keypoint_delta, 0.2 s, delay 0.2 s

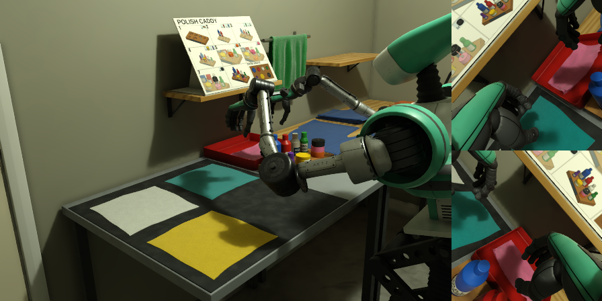R 180 376 1551, -15 98 14, -91 -19 38, 34, tips 15 22 124, 21 71 126, 4 71 125, -13 72 122, -27 74 109. L 47 376 1410, -15 98 15, 42 20 -89, 33, tips 15 -22 125, 21 -71 125, 4 -71 126, -13 -72 122, -28 -74 110. Base. Camera 1365, -1 30 95, 100 3 0

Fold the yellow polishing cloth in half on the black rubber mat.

R500499499504501498496500502t500500500i500500500m500499500r500499500l500500500 L500499499498500504502502496t500500500i500500500m500500500r500500500l500500500 B475600499
